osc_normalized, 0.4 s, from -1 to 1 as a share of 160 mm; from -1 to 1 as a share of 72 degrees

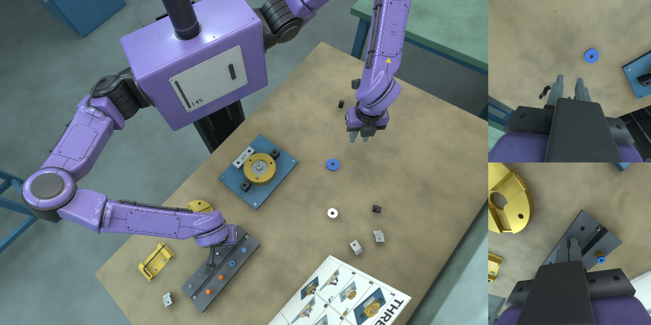R 470 -172 35, 0 0 -100, 39 92 0, 6. L 400 311 134, 0 1 -100, -45 -89 -1, 25. Base. Camera 678 -68 898, -44 6 -90, 43 89 -15

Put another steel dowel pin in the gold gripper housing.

[-0.027, 0.027, 0.212, 0.000, 0.000, 0.000, 0.99, 0.000, 0.000, 0.000, 0.000, 0.000, 0.000, 0.47, 0.000, 0.000, 0.000]
